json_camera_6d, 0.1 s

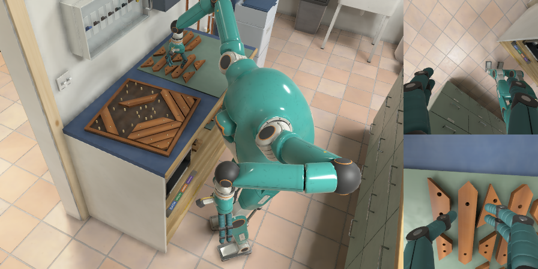R -144 -397 1967, -7 69 72, -94 -29 18, 49, tips 0 -33 145, 12 33 146, -12 32 147. L 56 271 1119, -7 69 72, -24 -71 66, 126, tips 0 75 145, 12 -74 147, -12 -74 147. Base. Camera 1209, 6 -70 -71
{"right": {"position": [-0.144, -0.397, 1.967], "rotation": [-0.336, 0.663, -0.669, -0.939, -0.291, 0.183], "gripper": 0.049, "thumb": [0.000, -0.033, 0.145], "index": [0.012, 0.033, 0.146], "middle": [-0.012, 0.032, 0.147]}, "left": {"position": [0.056, 0.271, 1.119], "rotation": [-0.968, 0.130, -0.214, -0.241, -0.710, 0.661], "gripper": 0.126, "thumb": [0.000, 0.075, 0.145], "index": [0.012, -0.074, 0.147], "middle": [-0.012, -0.074, 0.147]}, "base": [0.000, 0.000, 0.000]}

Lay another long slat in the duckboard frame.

{"right": {"position": [-0.116, -0.420, 2.004], "rotation": [-0.403, 0.640, -0.654, -0.912, -0.339, 0.231], "gripper": 0.049, "thumb": [0.000, -0.034, 0.145], "index": [0.012, 0.032, 0.146], "middle": [-0.012, 0.033, 0.147]}, "left": {"position": [0.055, 0.271, 1.119], "rotation": [-0.968, 0.130, -0.213, -0.241, -0.710, 0.662], "gripper": 0.126, "thumb": [0.000, 0.075, 0.145], "index": [0.012, -0.074, 0.147], "middle": [-0.012, -0.074, 0.147]}, "base": [0.000, 0.000, 0.000]}
